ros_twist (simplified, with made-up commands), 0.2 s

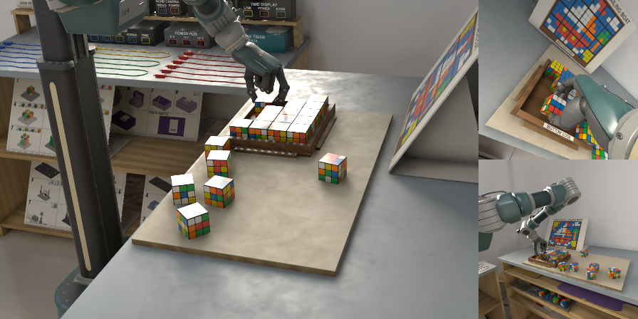R 443 -1 68, 0 1 -100, 100 3 0, 38, tips 14 20 124, 24 72 126, 6 73 125, -11 43 56, -22 42 51. Base. Camera 942 -1360 657, -35 82 -46, 93 36 -6

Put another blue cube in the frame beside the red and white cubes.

twist: {linear: {x: 0.000, y: -0.004, z: -0.019}, angular: {x: 0.00, y: 0.00, z: 0.00}}
gripper: {position: 0.023}
thumb: {thumb_x: -0.001, thumb_y: -0.037, thumb_z: 0.007}
index: {index_x: 0.003, index_y: 0.015, index_z: 0.002}
middle: {middle_x: 0.003, middle_y: 0.012, middle_z: 0.005}
ring: {ring_x: 0.000, ring_y: 0.000, ring_z: 0.000}
little: {little_x: 0.000, little_y: 0.000, little_z: 0.000}
cmd_vel: {linear: {x: 0.000, y: 0.000}, angular: {z: 0.00}}
